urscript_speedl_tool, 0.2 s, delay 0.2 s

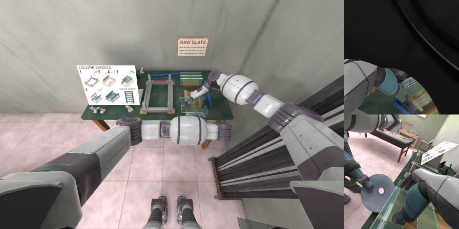R 173 678 558, -2 98 -21, -99 -4 -9, 87, tips 21 5 153, 34 111 155, 9 113 154. L 201 666 446, -7 23 97, 6 -97 24, 0, tips 18 -48 153, 35 -68 155, 8 -67 155. Base. Head 0 54. Camera 728, 0 81 58, 100 0 0

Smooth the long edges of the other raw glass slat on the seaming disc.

speedl(in_tool([0.000, 0.000, 0.000, 0.00, 0.00, 0.00]), a=5) # right
rq_move(101) # right
set_thumb([0.002, 0.000, 0.005]) # right
set_index([0.000, 0.000, 0.000]) # right
set_middle([0.000, 0.000, 0.000]) # right
speedl(in_tool([0.242, -0.021, 0.012, 0.00, 0.00, 0.00]), a=5) # left
rq_move(255) # left
set_thumb([-0.002, 0.006, 0.003]) # left
set_index([0.000, 0.000, 0.000]) # left
set_middle([0.003, -0.003, 0.005]) # left
set_base([0.000, 0.000, 0.00])
set_head([0.00, 0.00])
